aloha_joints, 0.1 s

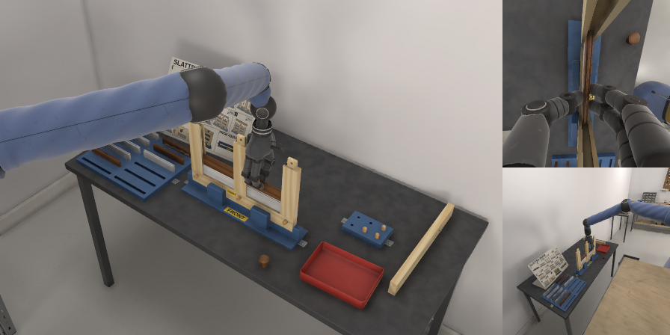R joints 95 35 -125 64 -67 18 -58, 911 -451 158, -8 -2 -100, -100 3 8, 5, tips 0 -15 176, 15 12 178, -15 13 178. Torso joints 811. Base. Camera -199 -1212 1331, 63 45 -64, 58 -81 0
[1.652, 0.613, -2.177, 1.111, -1.161, 0.318, -1.015, 0.03, 0.000, -0.015, 0.176, 0.015, 0.012, 0.178, -0.015, 0.013, 0.178, 0.811, 0.000, 0.000, 0.000]

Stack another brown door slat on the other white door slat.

[1.648, 0.614, -2.176, 1.111, -1.155, 0.314, -1.014, 0.00, 0.000, -0.001, 0.170, 0.015, 0.001, 0.173, -0.015, 0.002, 0.173, 0.811, 0.000, 0.000, 0.000]
